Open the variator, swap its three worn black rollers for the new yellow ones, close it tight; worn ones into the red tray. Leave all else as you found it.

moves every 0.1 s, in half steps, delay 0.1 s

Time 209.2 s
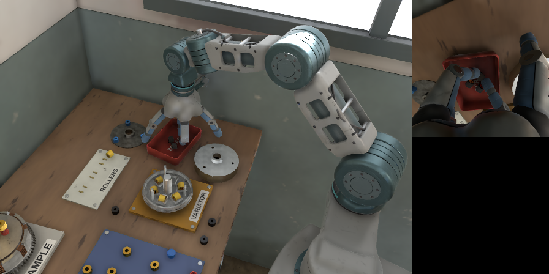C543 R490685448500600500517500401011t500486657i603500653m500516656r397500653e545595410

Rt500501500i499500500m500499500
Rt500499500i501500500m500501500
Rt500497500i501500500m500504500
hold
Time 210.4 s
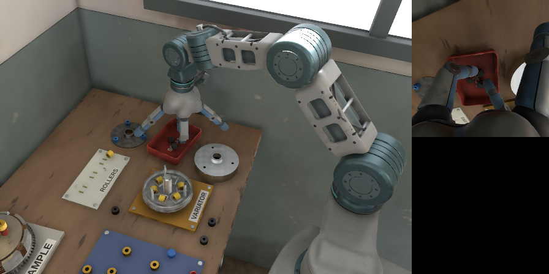C543 R489681448500600500515500401022t500480657i622500640m500521657r379500641e545593409

R427476474500522500500
R413482465500528500500
R403486463500530500500r499500499
R401490463500530500500
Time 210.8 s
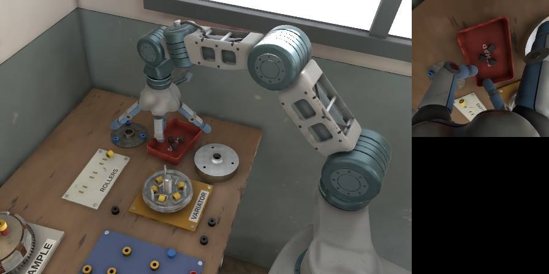C543 R470676441500600500495500400022t500479657i624500638m500521657r377500639e532595408

R401494463500528500500
R403498465500528500500e424534489
R409502467500526502500
R421508471500524502500
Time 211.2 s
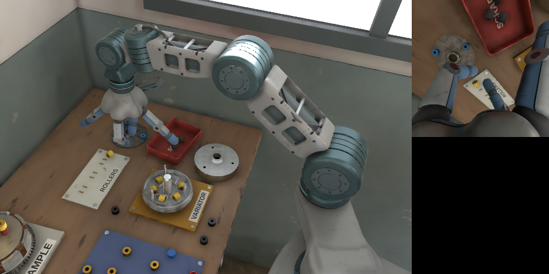C543 R453675435501600500477500403022t500479657i624500638m500521657r376500638e520599406

R443512478500518500500
R464514487500510500500
R486508496
R498502500502502502500
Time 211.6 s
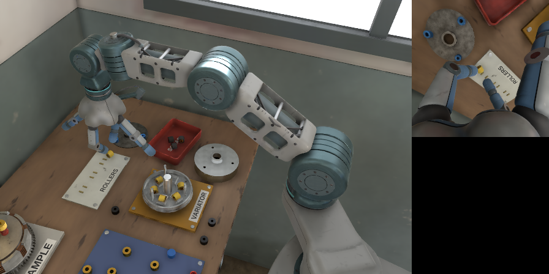C543 R442678431501600500467500406022t500479657i624500638m500521657r376500638e509605405

hold
hold
hold
hold
R500512500
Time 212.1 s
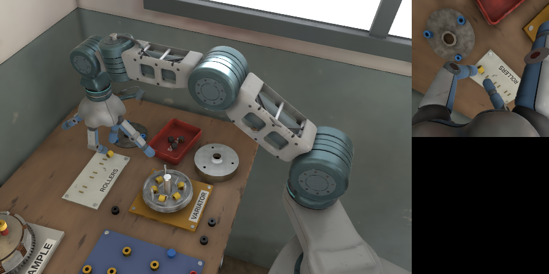C543 R442678431500600500466500406022t500479657i624500638m500521657r376500638e509605404

R502524500
R502528500
R502526500
R500522500
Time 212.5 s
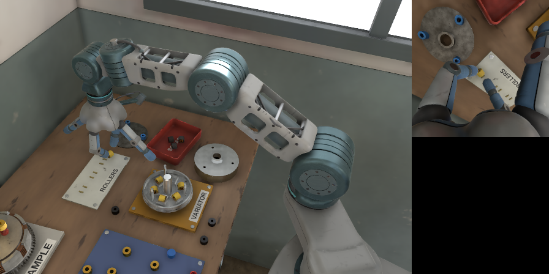C543 R442682431500600500466500406022t500479657i624500638m500521657r376500638e509606404

R500516500
R500508500
hold
hold
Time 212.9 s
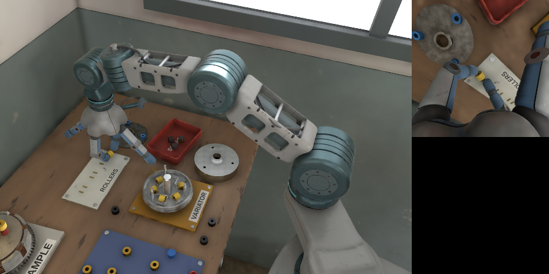C543 R442685431500600500466500406022t500479657i624500638m500521657r376500638e508607405

hold
Rt500505500m500495500
R500500500
Rt500505500
Rt500505500m500495500
Rt500501499m500498499
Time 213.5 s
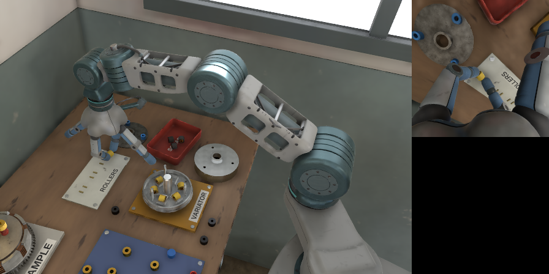C543 R442685431500600500466500406014t500484657i624500638m500517657r376500638e508607405

Rt500503498i498500501m500494497r502500501
Rt500504497i495500505m500492495r505500505
Rt500505498i493500506m500492496r507500506
Ri493500505m500493497r507500505
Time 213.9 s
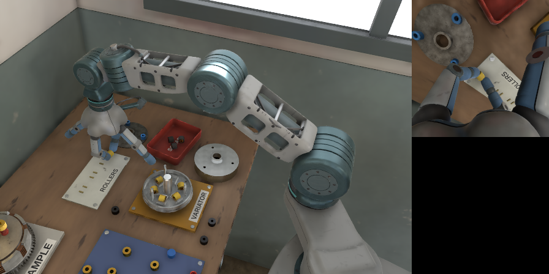C543 R442685431500600500466500406011t500485657i621500641m500515657r379500641e508607405

R500502500i493500505r507500505
Ri493500505r507500505
Ri493500505r507500505
R502492498500504500500i493500505r507500505
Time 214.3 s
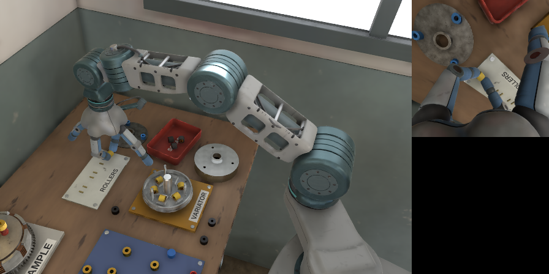C543 R442686431500600500466500406011t500485657i614500646m500515657r386500646e508607405

R504478498500510500500i493500505r507500505
R516462491500524500500i494500504r507500504
R539450479500544500500
R561448466498560500500i499500500r502500501e567450484
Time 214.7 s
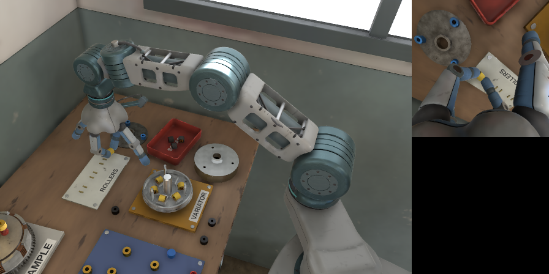C543 R444681430500600500458500409011t500485657i606500652m500515657r394500652e510604404

R573450458498568500500r502500501e577448481
R582458455498570500500e583448477
R586464451500570498500i498500501
R588468449498572498500
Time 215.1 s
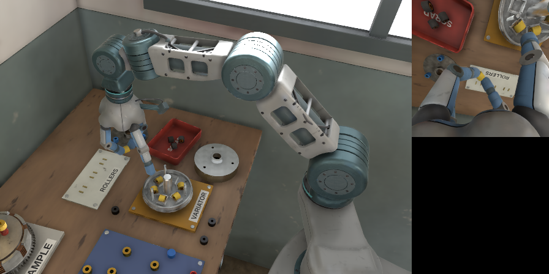C543 R458672422499600500422500437011t500485657i605500652m500515657r397500653e526593399

R588472449498572500500
R586480451498568500500
R582486455498564498500
R565496462498552498500
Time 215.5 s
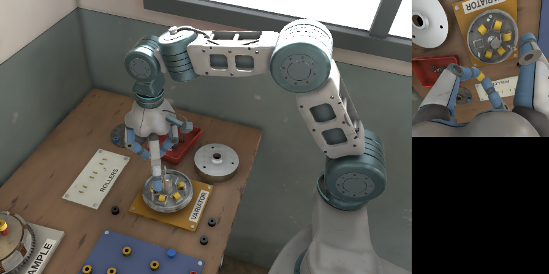C543 R476666412499600501401499483011t500485657i603500653m500515657r398500654e544583393

R543504475498536498500
R522508487498520498500
R508506494
hold
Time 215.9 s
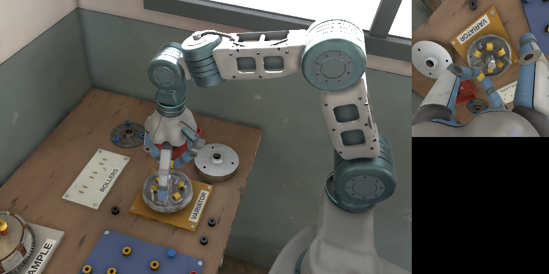C543 R486666406500600500401500512011t500485657i603500653m500515657r398500654e553579390

hold
hold
R498516500500502500500
R498534500
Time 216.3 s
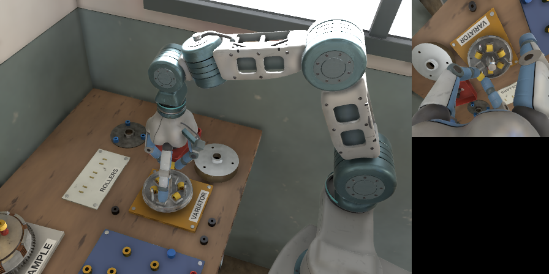C543 R486666406500600500401500512011t500485657i603500653m500515657r398500654e553579390

R500544500500502500500
R500542500
R500532500e496512500
R500522500
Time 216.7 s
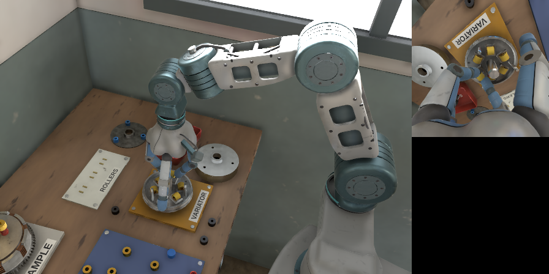C543 R486675406500600500401500513011t500485657i603500653m500515657r398500654e550581390

R504510500
R506506500
R504506500
R500508502
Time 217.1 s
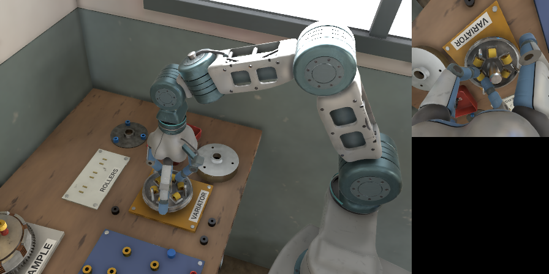C543 R486677406500600500401500513011t500485657i603500653m500515657r398500654e550582390

hold
hold
Rt500503498m500494497
Rt500502499i503500498m500496498r497500498
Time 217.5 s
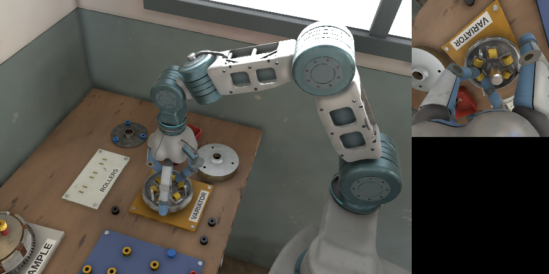C543 R486678406500600500401500513011t500485657i603500653m500515657r398500654e550582390

Ri505500497r494500497
Rt500501499i502500499m500498499r497500499
Rt500501500i498500501m500499500r502500501
R502498500t500498500m500502500
Rt500496500m500504500
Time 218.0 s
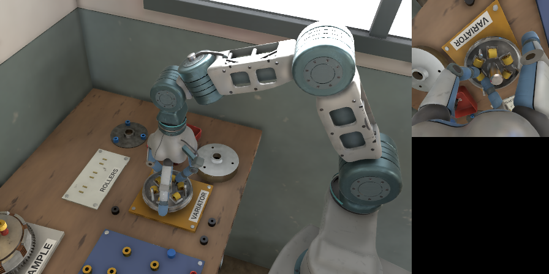C543 R486678406500600500401500513012t500484657i605500652m500516657r395500653e550582390

R502494498
R500488498t500498500
R500482498m500502500
R500478498
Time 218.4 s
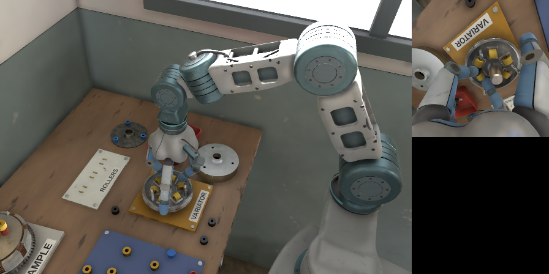C543 R487676405500600500401500514019t500481657i603500653m500519657r398500653e551582390

R500466500
R500452500i502500499r497500499
R500448500t500499500i510500494r489500493
R500456500i512500492r486500491
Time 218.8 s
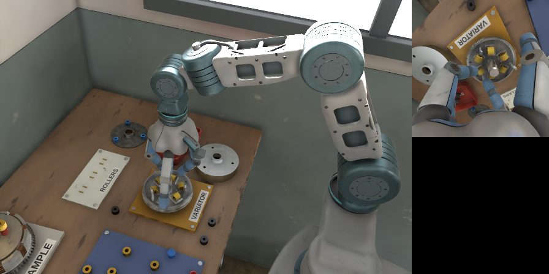C543 R487668405500600500401500514020t500481657i604500653m500520657r396500653e554579389

R500470500i513500491r487500491
Ri511500492r488500491
Ri508500494r491500493
R498500500i507500495
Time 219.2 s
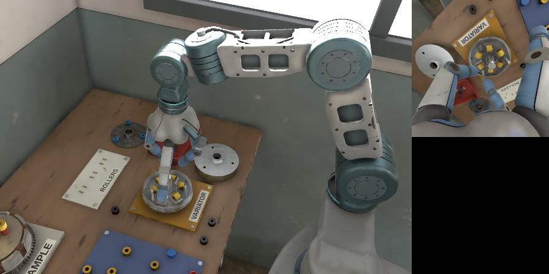C543 R487663405500600500401500514021t500480657i618500643m500520657r381500643e554579389

Rr497500497
Rm500501501
Rt500489504i497500502m500511504r503500502
Rt500466508i487500510m500535508r513500510
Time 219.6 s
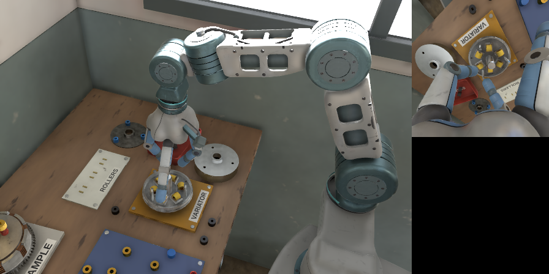C543 R487663405500600500401500514024t500478658i623500639m500522658r377500639e554579389

Rt500443504i477500515m500558503r523500515
Rt500442498i474500516m500562497r526500516
Rt500458493m500546493
hold
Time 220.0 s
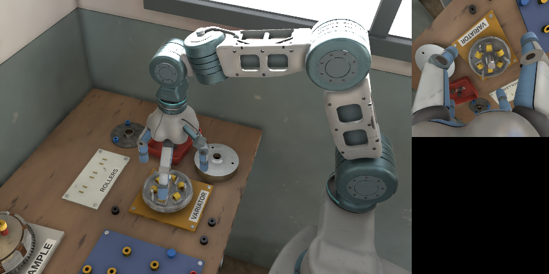C543 R487663405500600500401500514150t500415661i598500656m500584661r402500656e554579389

hold
hold
R492494512500504500500t500505499i493500500m500495499r507500500
R479488529500508500500t500511500i487500500m500488500r513500500
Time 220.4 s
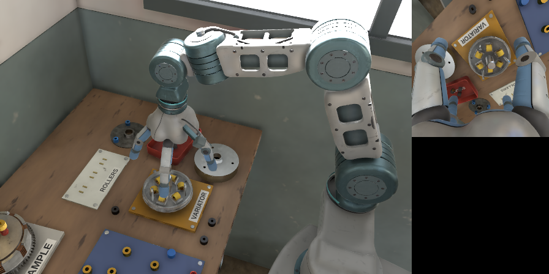C543 R486663406500600500401500514160t500408658i593500658m500592658r407500658e554579389

R460488553500512500500
R448494572500516500500t500511499i490500499m500489499r510500499
R437502584500520500500t500510499i489500499m500489499r510500499
R435508588500522500500t500511500i489500500m500489500r511500500e428544546
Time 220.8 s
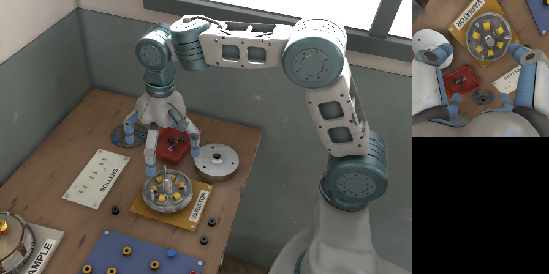C543 R476661420500600499403500525136t500423657i578500657m500578657r421500658e543583396

R433512588502522500500t500512500i488500500m500488500r512500500
R435516588502522502500t500512500i488500500m500487500r512500500
R433522588502522502500t500511500i488500500m500488500r512500500
R435526588502522500500t500512500i488500500m500488500r512500500
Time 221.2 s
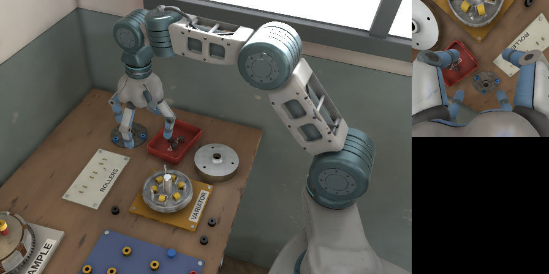C543 R464664436500600499408501539111t500436657i566500657m500565657r433500657e531591404

R439534580502520500500t500512500i488500500m500488500r512500500
R448540568502518502500t500512500i488500500m500488500r512500500
R464538547502514502500t500512500i488500500m500488500r512500500
R479532525502508502500t500512500i488500500m500488500r512500500
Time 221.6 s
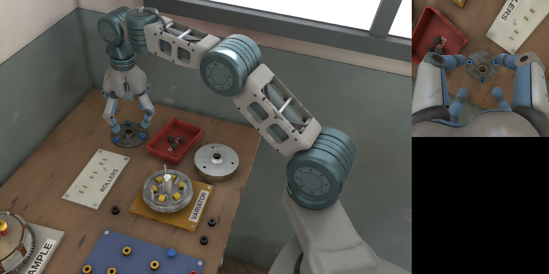C543 R453671452501600499414501551083t500450658i553500658m500552658r447500658e515603413

R492518508502504502500t500512500i488500500m500488500r512500500
R498506502t500512500i488500500m500488500r512500500
Rt500512500i488500500m500488500r512500500
Rt500506500i488500500m500488500r512500500
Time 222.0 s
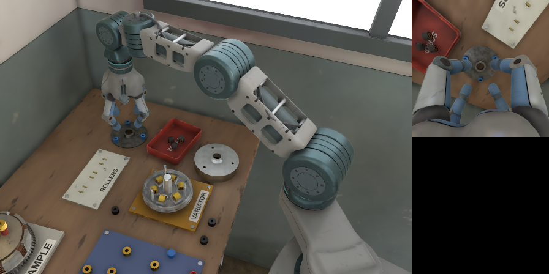C543 R451674454500600500416500554055t500465658i539500658m500538658r461500658e512606415

R500500500t500506500i495500500m500495500r506500500
Rt500503500i494500500m500495500r506500500
Rt500503499i497500499m500497499r503500499
R500508500t500501500i499500500m500499500r501500500
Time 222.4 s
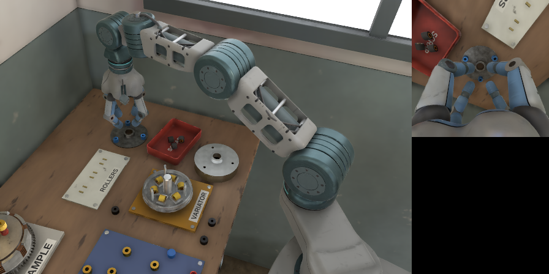C543 R451674454500600500416500554039t500472658i530500658m500530658r470500658e512606414

R500522500i498500500m500499500r502500500e502514504
R500536500500498500500m500499500
R502544500
R502542498500498500500
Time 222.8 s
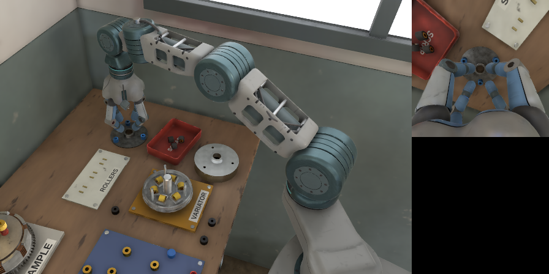C543 R451680454500600500415500553037t500472658i528500658m500528657r472500658e512608415

R500532500
R500524500
R500518500
R500512500
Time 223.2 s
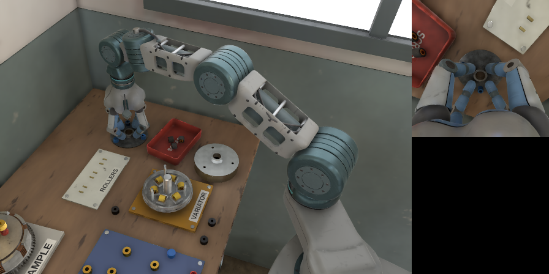C543 R451687453500600500415500552037t500472658i528500658m500528657r472500658e512610416

hold
hold
Rt500505500i495500500m500495500r505500500
hold
Rt500505500i495500500r505500500
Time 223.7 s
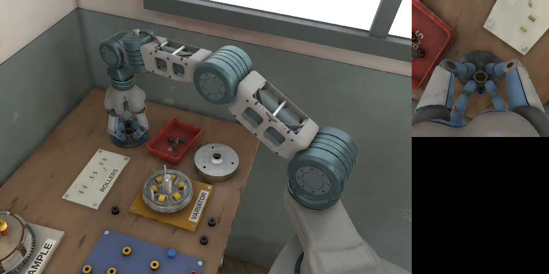C543 R451687453500600500415500552033t500474658i526500658m500526657r474500658e512611416

Rt500502500i498500500r502500500
Rt500505498i492500497m500493497r507500497
Rt500510495i485500493m500486493r515500493
R500500500t500513493i480500490m500481490r519500490
R500486500t500512494
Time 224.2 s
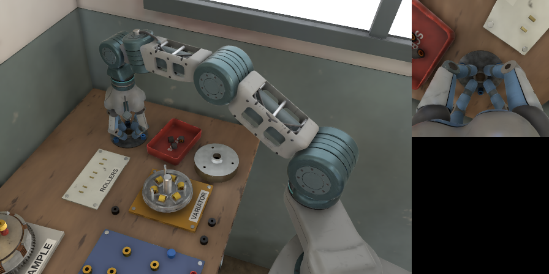C543 R451687453500600500415500552025t500478657i522500657m500522657r478500657e512611416

R502468494i482500491m500483492
R513452476
R525444457
R538446437
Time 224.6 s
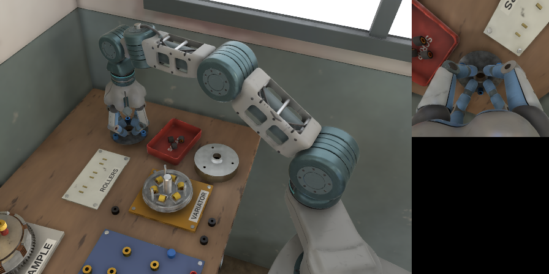C543 R454679449500600500415500552024t500479656i522500657m500522656r478500657e516604413

R544452425e561446460
R549458418e563450458
R551462416
R551466414498502498500
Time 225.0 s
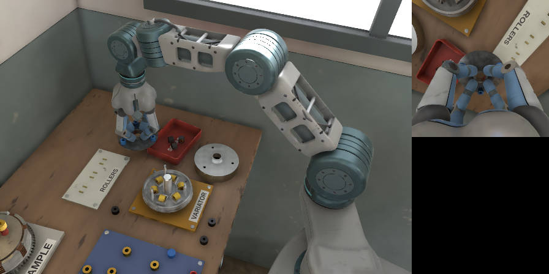C543 R463670433499600501415499552024t500479656i522500657m500522656r478500657e529593403

R551470412
R553472412
R553474412
R551478414
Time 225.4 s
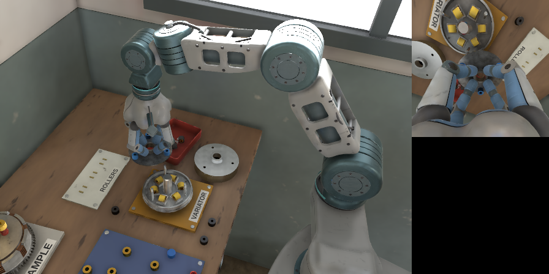C543 R473665417500600501415499553024t500479656i522500657m500522656r478500657e539586396

R547484418
R540492431
R530502449
R517510471
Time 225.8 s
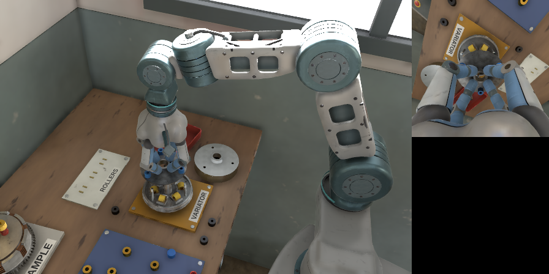C543 R482663401500600501415499553024t500479656i522500657m500522656r478500657e550579389

R506514486
R502510496
hold
hold
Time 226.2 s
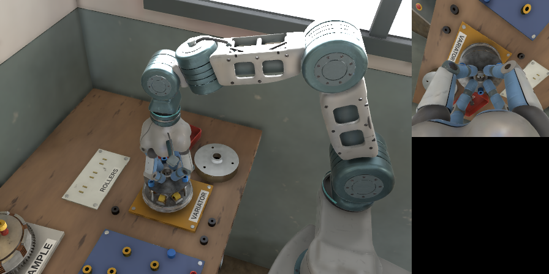C543 R484665398500600500415500553024t500479656i522500657m500522656r478500657e552579387

hold
R500500500
R500506500500502500500
R500512500
R500514500500502500500e500512498
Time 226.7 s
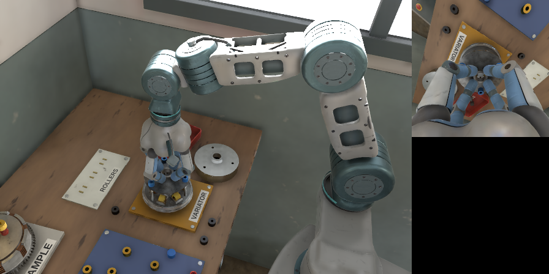C543 R484666398500600500416500554024t500479656i522500657m500522656r478500657e551579388

R500514500e500512498
R502516500e498506500
R500518500
R500520500
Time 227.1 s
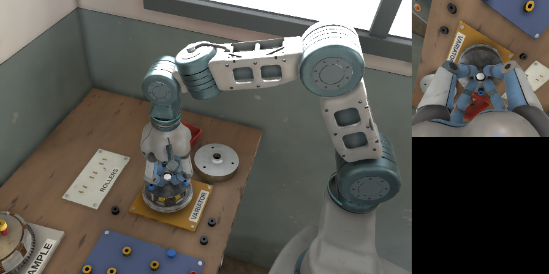C543 R484669398500600500416500554024t500479656i522500657m500522656r478500657e551581387

R500520500
R500520500
R500516500
hold
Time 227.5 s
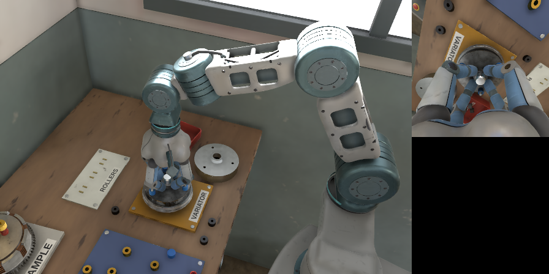C543 R484674398500600500416500554024t500479656i522500657m500522656r478500657e550581388

R500502500
hold
hold
R500502500t500505498i490500496m500491496r509500496
Rt500499500i499500500m500499500r499500500
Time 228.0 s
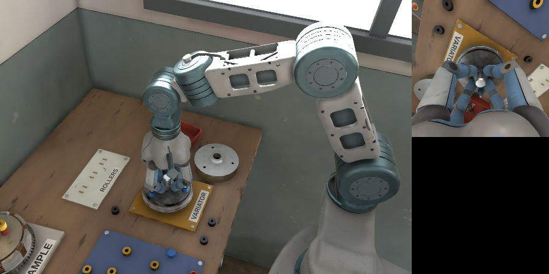C543 R484675398500600500416500554024t500479656i522500657m500522656r478500657e549582388

Rt500498500i502500500m500502500r498500500
Rt500496500i504500500m500504500r496500500
Ri504500500m500504500
Rr497500500
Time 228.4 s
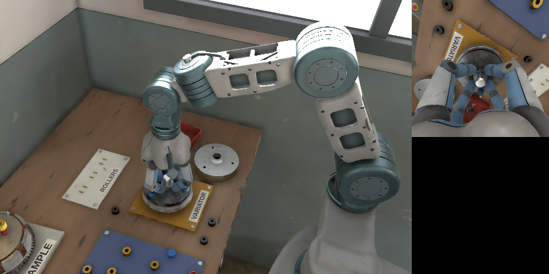C543 R484675398500600500416500554030t500475657i524500657m500525657r476500657e549582388

Ri503500500m500503500r497500500
Ri503500500
R500494500i503500500r498500500
R500478500t500499500i503500500m500502500
R502462502m500501500
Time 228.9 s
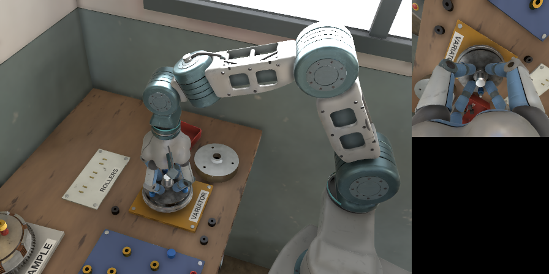C543 R484674398500600500416500554035t500474657i528500657m500528656r473500657e549582388

R508450506t500498501i501500501m500500501r499500501
R521452521m500500501
R541462541
R558478558500500500500t500499500m500501500
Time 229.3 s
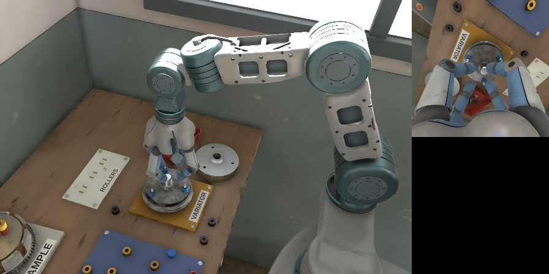C543 R488664403500600500416500554037t500472658i529500658m500528657r471500657e556578388

R568490566
R570500568
R572508568
R568514566500498500500
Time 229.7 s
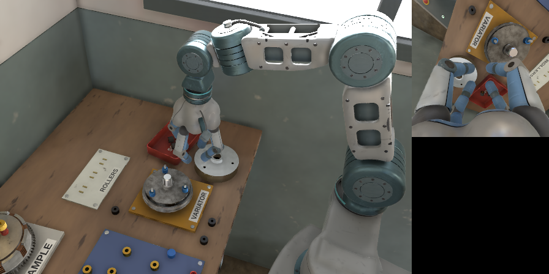C543 R503663417500600500416500554039t500471657i529500658m500529657r471500658e566576390

R560518560
R547522546
R529522529
R516516515
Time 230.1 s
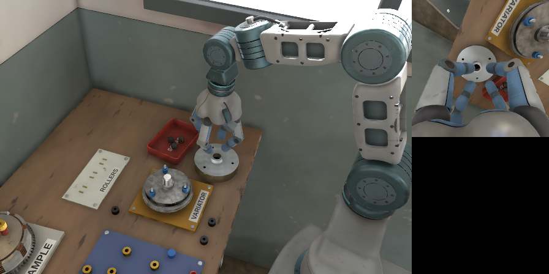C543 R512667426499600499415500553039t500471657i529500658m500529657r471500658e570576391

hold
hold
hold
hold
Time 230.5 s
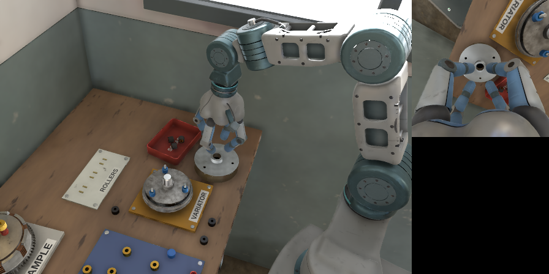C543 R513668427500600500416500553039t500471657i529500658m500529657r471500658e571577392

R500514500
R502528500500498500500
R502540500
R500544500500496500500
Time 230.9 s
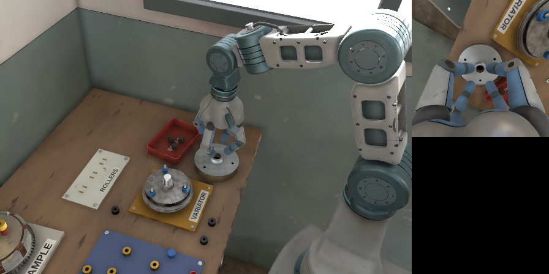C543 R514672427500600500415500553039t500471657i529500658m500529657r471500658e570577392

R500538502
R500530500
R500520500
R500516500
